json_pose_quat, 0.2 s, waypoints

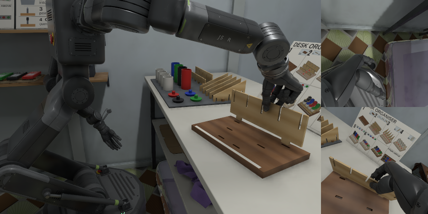R 393 -635 872, 7 22 -97, 99 -12 5, 0, tips 15 38 124, 24 53 126, 5 52 124, -10 43 56, -22 42 51. L 218 192 410, 46 -74 -48, -18 -61 77, 96, tips 15 12 123, 21 -106 124, 4 -106 125, -13 -107 122, -28 -104 102. Base. Camera -178 -988 1091, 48 81 -34, 86 -51 -1
{"right": {"position": [0.393, -0.635, 0.872], "rotation": [0.058, -0.740, -0.662, -0.102], "gripper": 0.000, "thumb": [0.015, 0.038, 0.124], "index": [0.024, 0.053, 0.126], "middle": [0.005, 0.052, 0.124], "ring": [-0.010, 0.043, 0.056], "little": [-0.022, 0.042, 0.051]}, "left": {"position": [0.218, 0.192, 0.410], "rotation": [0.439, 0.861, 0.024, 0.255], "gripper": 0.096, "thumb": [0.015, 0.012, 0.123], "index": [0.021, -0.106, 0.124], "middle": [0.004, -0.106, 0.125], "ring": [-0.013, -0.107, 0.122], "little": [-0.028, -0.104, 0.102]}, "base": [0.000, 0.000, 0.000]}

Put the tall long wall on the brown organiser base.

{"right": {"thumb": [0.018, 0.055, 0.118], "index": [0.022, 0.043, 0.122], "middle": [0.005, 0.044, 0.120], "little": [-0.021, 0.042, 0.051]}}
